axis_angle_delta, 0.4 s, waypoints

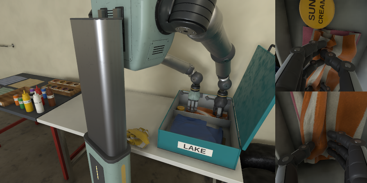R 640 -180 36, 4 2 -100, 92 39 4, 26, tips 0 -23 145, 23 21 146, 0 21 146, -23 21 146. L 580 -26 50, 3 1 -100, 92 38 3, 0, tips 0 7 145, 23 2 144, 0 -10 149, -23 3 144. Base. Camera -406 -522 648, 62 67 -41, 73 -68 -1

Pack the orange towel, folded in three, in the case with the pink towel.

right position: -0.1 0.0 0.1; thumb: 0.0 0.0 0.0; index: 0.0 0.0 0.0; middle: 0.0 0.0 0.0; ring: 0.0 -0.1 0.0
left position: 0.0 0.0 0.0; thumb: 0.0 -1.4 -0.7; index: 0.0 0.0 0.0; middle: 0.0 1.5 -0.6; ring: 0.0 0.1 0.0
base: 0.0 0.0 0.0
